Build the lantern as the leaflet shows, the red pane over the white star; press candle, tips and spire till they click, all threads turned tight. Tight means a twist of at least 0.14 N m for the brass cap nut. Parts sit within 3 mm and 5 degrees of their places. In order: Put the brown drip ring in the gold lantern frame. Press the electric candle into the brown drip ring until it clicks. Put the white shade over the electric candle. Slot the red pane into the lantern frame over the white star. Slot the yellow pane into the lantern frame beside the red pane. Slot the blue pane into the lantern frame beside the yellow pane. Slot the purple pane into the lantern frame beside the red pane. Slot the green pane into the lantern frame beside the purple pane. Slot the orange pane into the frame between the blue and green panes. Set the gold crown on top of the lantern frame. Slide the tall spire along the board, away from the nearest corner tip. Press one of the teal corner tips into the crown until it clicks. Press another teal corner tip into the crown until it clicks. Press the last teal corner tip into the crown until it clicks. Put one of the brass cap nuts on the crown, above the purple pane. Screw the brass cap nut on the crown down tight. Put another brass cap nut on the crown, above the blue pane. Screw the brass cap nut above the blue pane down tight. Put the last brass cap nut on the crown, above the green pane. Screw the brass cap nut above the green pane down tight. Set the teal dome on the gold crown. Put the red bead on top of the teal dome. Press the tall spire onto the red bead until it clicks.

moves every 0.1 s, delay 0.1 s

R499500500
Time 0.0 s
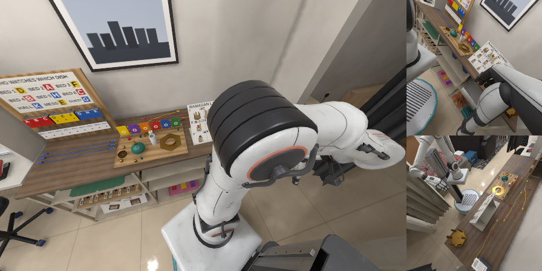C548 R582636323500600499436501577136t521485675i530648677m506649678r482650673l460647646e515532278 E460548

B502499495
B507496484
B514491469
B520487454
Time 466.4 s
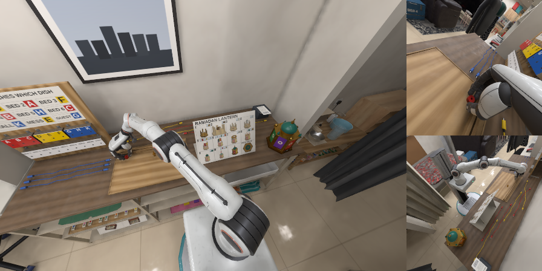C548 R367697380500600500409500460017t521545677i534585678m509582678r486557594l470556585e467606329 E485548

Rt500506499i500496499m500499499r500501498l500500498
Rt501510497i499495498m500498498r500500496l500500496
Rt501511497i499495498m499496498r500500496l501500496
Rt501511497i499495498r500500496l501501496
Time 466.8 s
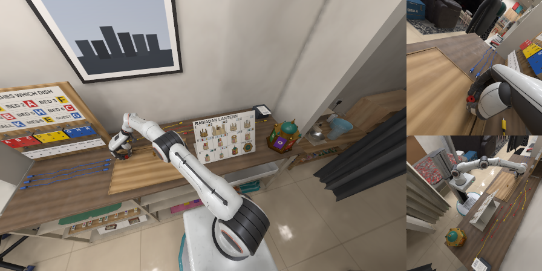C548 R367697380500600500409500460015t521546677i534584678m509582677r486557592l470556583e467606329 E485548

Rr500500496l501501496
Ri499494498r500501496
Rr500501496l500501497
R501497499
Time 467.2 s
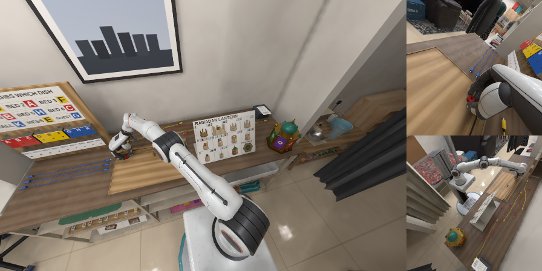C548 R367698380500600500409500460014t521547676i534584678m508581677r486557586l470557578e467606329 E485548

R504486499r500501496l500501497
R509475500500501501500
R519473500500503501500r500501497l500501497
R529478498500505500500
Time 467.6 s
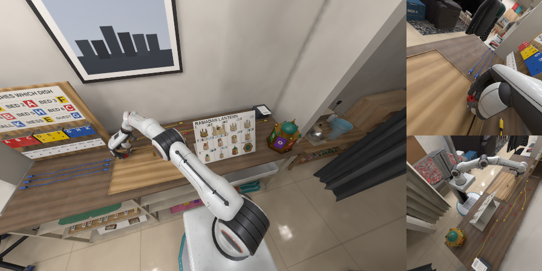C548 R369693380499600500408499460013t521548676i534584678m508580677r486558582l469558574e469600328 E485548

R534481497500506500500i498493498r499502498l500501499
R542478498499507499500
R551475499499508499500
R556472498500509499500
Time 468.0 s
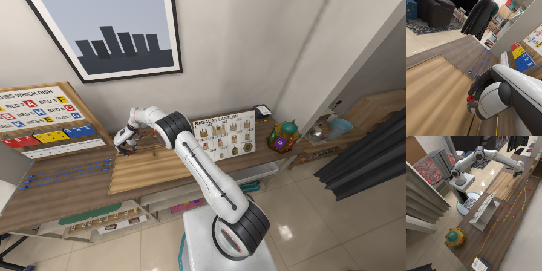C548 R383684379498600500405499469013t521548676i534585678m508580677r486560580l469559572e478577325 E485548

R558470497499509499500
R559470498499509499500
R559471499499509499500
R559471498499509498500
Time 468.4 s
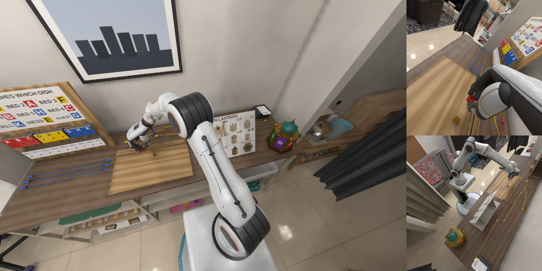C548 R407672379497600501402498482013t521548676i534585678m508580677r486560580l469560572e494556317 E485548

R558471498499509498500
R558471498499509498500
R557471498498509498500
R558471499498509498500
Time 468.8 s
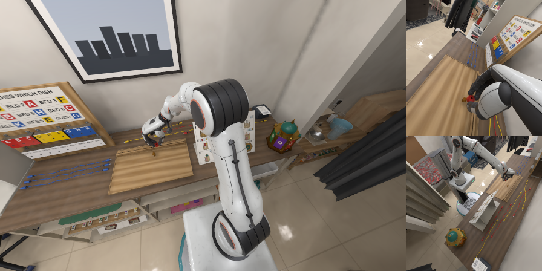C548 R433659378497600501400497497013t521548676i534584678m508580677r486560580l469560572e509543305 E485548

R558472500499509498500
R559473501499509498500
R559474502499509498500
R560475505499509498500
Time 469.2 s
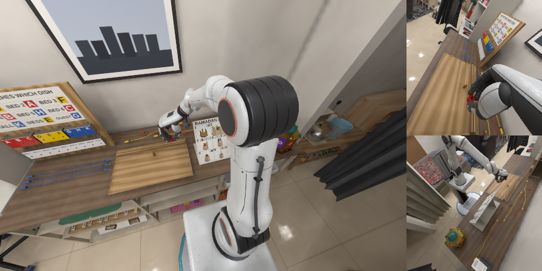C548 R458647378497600501401497512013t521548676i534584678m508580677r486560580l469560572e522536292 E485548

R561475506499509498500
R561477507499509498500
R560479508499510498500
R561480510498510498500t502509498i499492498m501499500r500502499
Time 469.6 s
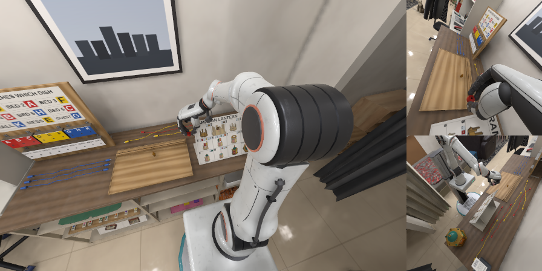C548 R484637380497600502403497526013t521548676i534584678m508580677r486560580l469560572e528533281 E485548

R561480511498509498500
R561481512499509498500
R562482513499510498500
R562484514499509498500
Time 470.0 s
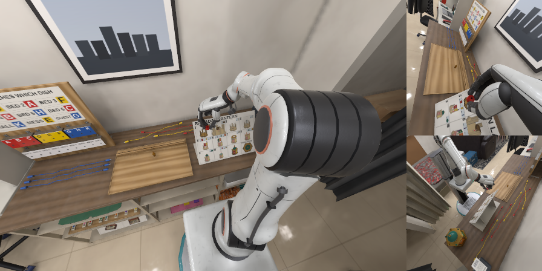C548 R510629384498600501408497540013t521548676i534584678m509581677r486561579l469560572e531533278 E485548

R561486515499509498500
R562488515499510499500
R564489515499510499500
R564491515500510498500
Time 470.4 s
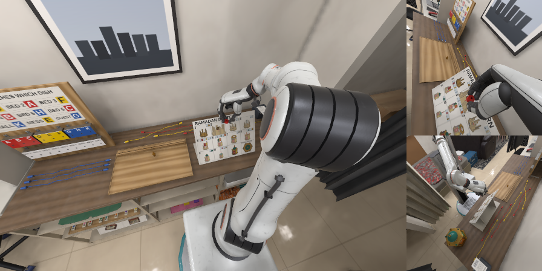C548 R536623389498600501415497553013t521548676i534584679m509581677r486561579l469560572e535533282 E485548

R563493514500510498500
R565496513500510498500
R565498513500509499500
R564500513500509499500
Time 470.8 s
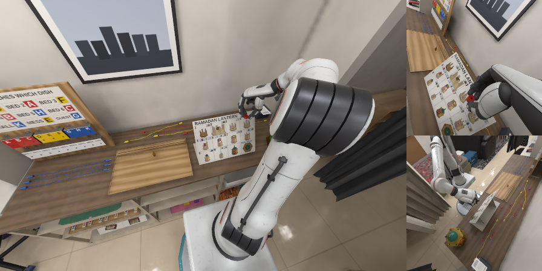C548 R564620395498600501424498565013t521548676i534584679m509581677r486561579l469560572e542536290 E485548

R564502513500510498500t503509497
R564504512500510498500
R562506511500510499500
R564508511500510499500
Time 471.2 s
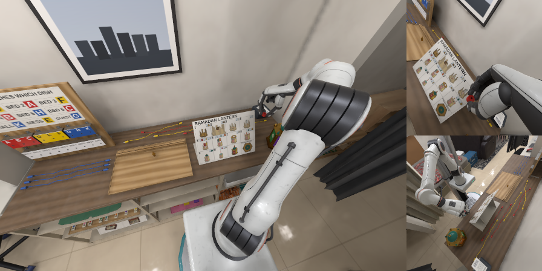C548 R591621400498600501434498575013t522548676i534584679m509581677r486561579l469560572e554542299 E485548

R563509511500510498500
R564509511500510498500
R564509511501510498500
R561510510501510498500
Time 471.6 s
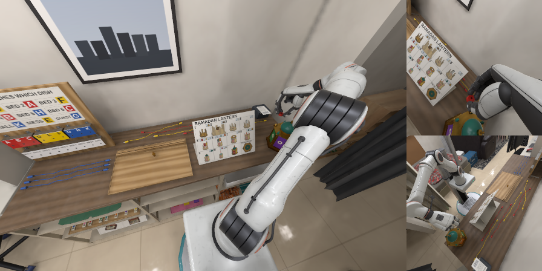C548 R619625405498600500446499584013t522548676i534584679m509581677r486561579l469560572e569552307 E485548

R556510509501509498500
R541514507501507499500
R524519504
R509515502
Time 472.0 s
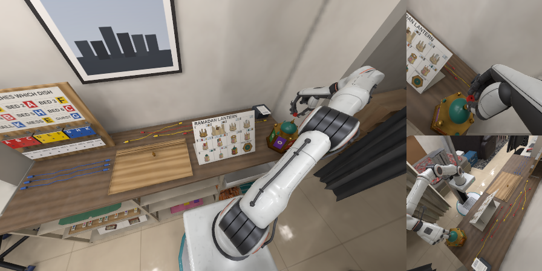C548 R642630409498600500457499590013t522548676i534584679m509581677r486561579l469560572e583568314 E485548

R502505500501501498500
hold
hold
R499500500t502508499i498491497
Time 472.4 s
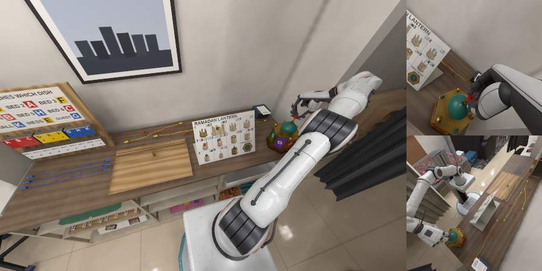C548 R644634409499600501459499591013t522548676i534584679m509581677r486561579l469560572e584569314 E485548

R500501500501500500500
R500503501502500501500
R500504500502500502500
R500505500
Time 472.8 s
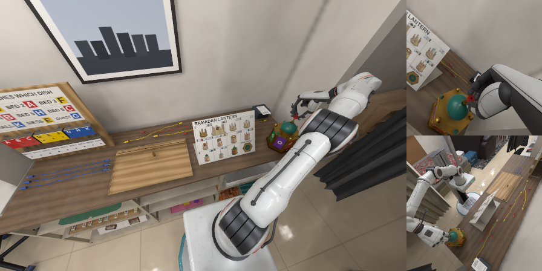C548 R644634410499600502459497591013t522547677i534584678m509580677r486561579l469560572e584569314 E485548

R499504499
R499505499
R499505499
R499505499
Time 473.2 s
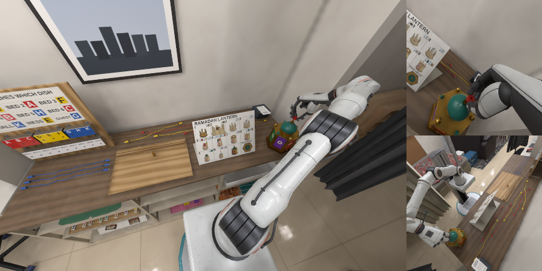C548 R645637410497600503459496591013t522547677i534584678m509580677r486561579l469560572e585570314 E485548

R499504499
R499504499
R499505499
R499505499
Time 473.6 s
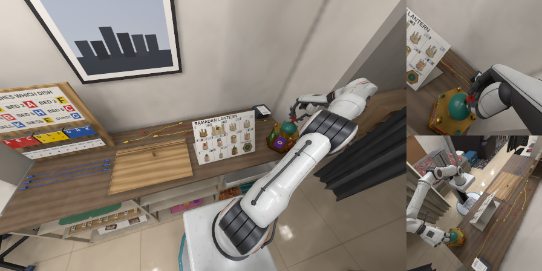C548 R645639410497600503459496591013t522547677i534584678m509580677r486561579l469560572e585570314 E485548

R499504499
R499502499
hold
hold
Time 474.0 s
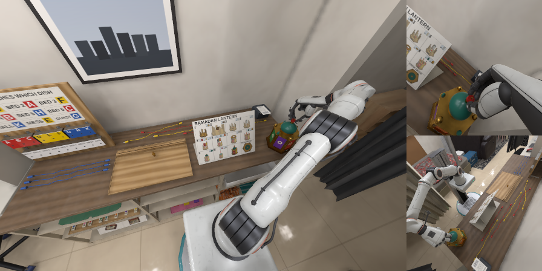C548 R644642410497600503459496591013t522547677i534584678m509580677r486561579l469560572e585570314 E485548

Rt501505498i499495498m500499500
Rt500501500i500499500m500499500
Rt500499500i500501500m500501500
Rt500498500i500502500m500502500
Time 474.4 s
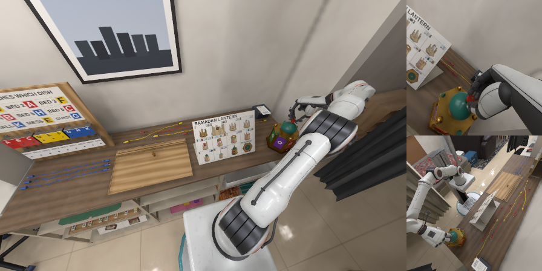C548 R644642410497600503459496591014t522547677i535584678m509580677r486561579l469560572e585570314 E485548

Rt500498500i500502500m500503500
Rt500497500i500502500m500503500
Rt500495500i499506500m500509500r500499502l500499502
Rt500497500r500497509l501497507
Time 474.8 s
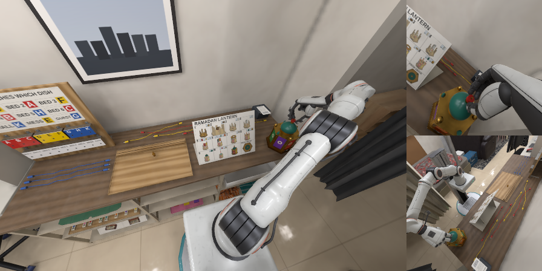C548 R644642410497600503459496591020t521544677i535587679m509583677r486561579l469560572e585570314 E485548

Ri499503500r500498506l501498505
Rr500496506l501498507
Rr500497505l501499506
Rl501499505
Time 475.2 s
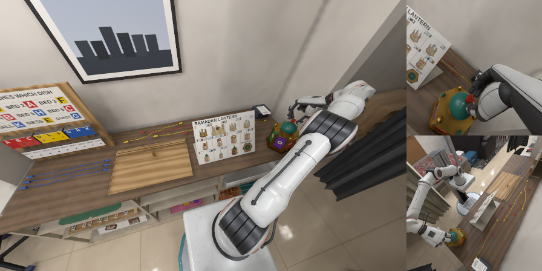C548 R644642410497600503459496591029t521541677i533592679m509591677r486558587l469557579e585570314 E485548

R499493499r500500503
R499480499r500501502
R488471497500499500500m500501501r500501502l500500501
R466472493500496500500r500501502
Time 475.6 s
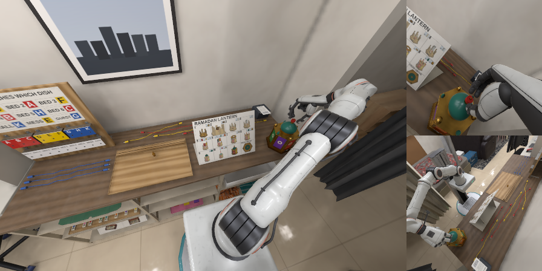C548 R644638410497600503459496591029t521541677i533592679m509591677r486556592l470556584e585570314 E485548

R448477491500494500500
R440480489500494500500
R439482488499494501500
R438483487499494501500
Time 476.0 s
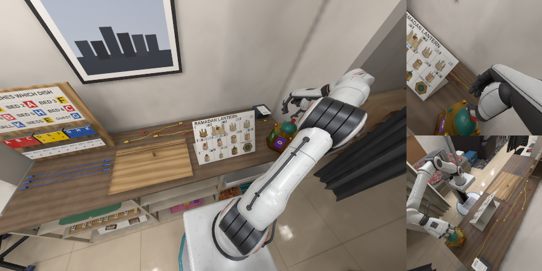C548 R626628407498600504452496588029t521541677i533592678m509592678r486557594l470556585e572555308 E485548

R439483488499494501500
R439484488499493501500
R438486488500493501500
R438488488500493501500
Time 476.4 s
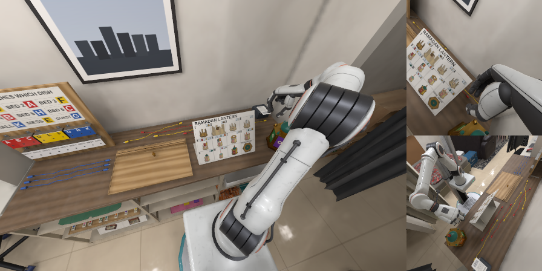C548 R599621402498600503444496583029t521541677i533592678m509592678r486557594l470556585e556542299 E485548

R437490488499493501500
R437494487499493501500
R438497487499494501500
R436499486499494502500
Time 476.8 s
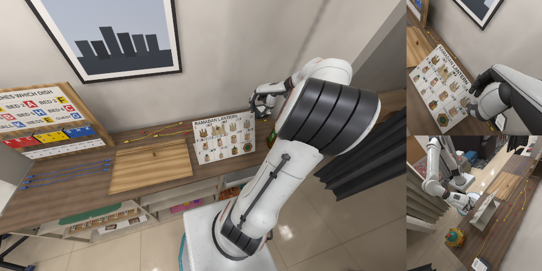C548 R572617397498600503436496577029t521541677i533592678m509592678r486557594l470556585e543535288 E485548

R437502486500493502500
R437506486500493501500
R440508487500494501500
R440510487500494501500
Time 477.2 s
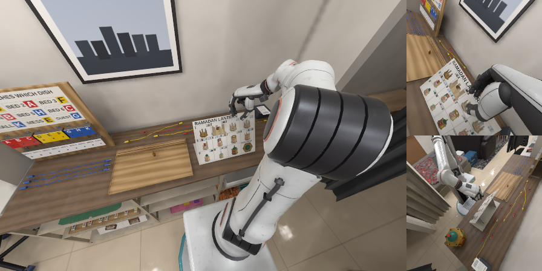C548 R545619392498600503429497571029t521541677i533592678m509592678r486557594l470556585e534533278 E485548

R439512486500493502500
R439515485500493502500
R440516486500494501500
R440516486500494501500
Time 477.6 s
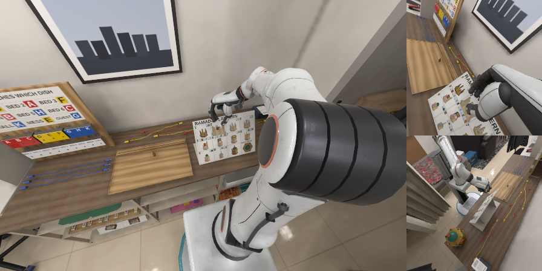C548 R519624386497600502423497563029t521541677i533592678m509592678r486557594l470556585e530532271 E485548

R441517487500494502500
R442519489501494502500
R441521491501494501500
R441523493501493501500
